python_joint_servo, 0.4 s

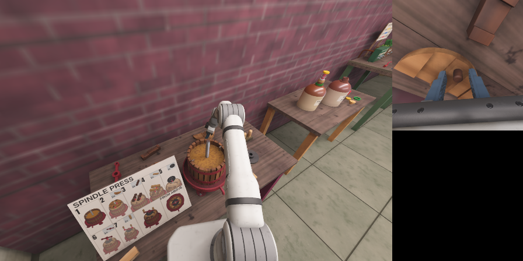R joints 10 70 61 20 46 93, 768 -66 37, 12 23 -97, -90 44 0, 38. Torso joints 537. Base. Camera 5 138 833, 72 -11 -69, -15 -99 0
arm.servo_j([0.170, 1.221, 1.070, 0.347, 0.803, 1.618])
arm.gripper.move(0.038)
torso.move(0.537)
base.move(0.000, 0.000, 0.000)

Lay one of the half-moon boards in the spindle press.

arm.servo_j([0.169, 1.219, 1.072, 0.347, 0.801, 1.627])
arm.gripper.move(0.000)
